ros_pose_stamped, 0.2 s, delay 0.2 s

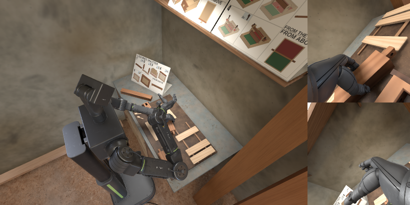R 458 41 510, 32 94 -7, 91 -33 -26, 81, tips 13 -10 103, 18 89 104, 3 90 105, -11 90 102, -24 88 86. L 522 89 62, 6 -2 -100, -97 22 -7, 40, tips 14 -7 105, 18 -60 105, 4 -59 105, -10 -59 102, -23 -59 92. Base. Camera 114 -533 1278, 25 57 -78, 88 -46 -5
right_pose: {position: {x: 0.4581, y: 0.0409, z: 0.5098}, orientation: {x: -0.645, y: -0.344, z: -0.498, w: 0.467}}
right_gripper: {position: 0.0806}
right_thumb: {thumb_x: 0.0125, thumb_y: -0.0104, thumb_z: 0.1033}
right_index: {index_x: 0.0178, index_y: 0.0890, index_z: 0.1043}
right_middle: {middle_x: 0.0033, middle_y: 0.0896, middle_z: 0.1053}
right_ring: {ring_x: -0.0106, ring_y: 0.0899, ring_z: 0.1022}
right_little: {little_x: -0.0236, little_y: 0.0879, little_z: 0.0857}
left_pose: {position: {x: 0.5224, y: 0.0886, z: 0.0619}, orientation: {x: -0.623, y: 0.782, z: -0.026, w: 0.020}}
left_gripper: {position: 0.0397}
left_thumb: {thumb_x: 0.0143, thumb_y: -0.0072, thumb_z: 0.1047}
left_index: {index_x: 0.0178, index_y: -0.0596, index_z: 0.1051}
left_middle: {middle_x: 0.0036, middle_y: -0.0594, middle_z: 0.1051}
left_ring: {ring_x: -0.0101, ring_y: -0.0590, ring_z: 0.1021}
left_little: {little_x: -0.0228, little_y: -0.0591, little_z: 0.0920}
base: {forward: 0.0000, left: 0.0000, turn_left: 0.000}

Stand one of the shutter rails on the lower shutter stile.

right_pose: {position: {x: 0.4576, y: 0.0410, z: 0.5099}, orientation: {x: -0.645, y: -0.345, z: -0.498, w: 0.466}}
left_pose: {position: {x: 0.5195, y: 0.1230, z: 0.1303}, orientation: {x: -0.632, y: 0.766, z: -0.103, w: -0.056}}
left_gripper: {position: 0.0247}
left_thumb: {thumb_x: 0.0144, thumb_y: -0.0512, thumb_z: 0.0907}
left_index: {index_x: 0.0170, index_y: -0.0369, index_z: 0.0970}
left_middle: {middle_x: 0.0040, middle_y: -0.0469, middle_z: 0.1008}
left_ring: {ring_x: -0.0101, ring_y: -0.0540, ring_z: 0.1011}
left_little: {little_x: -0.0223, little_y: -0.0574, little_z: 0.0918}
base: {forward: 0.0000, left: 0.0002, turn_left: 0.000}
